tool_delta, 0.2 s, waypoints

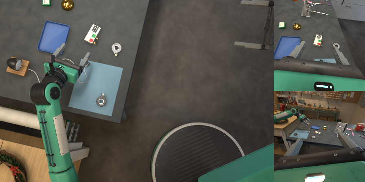R 314 759 340, -98 12 16, 12 -28 95, 110. L -223 928 307, 30 49 82, 94 1 -35, 85. Camera 1933, 0 98 17, 100 0 0

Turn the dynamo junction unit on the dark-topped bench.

R500500500500500500500 L511495551497494501500
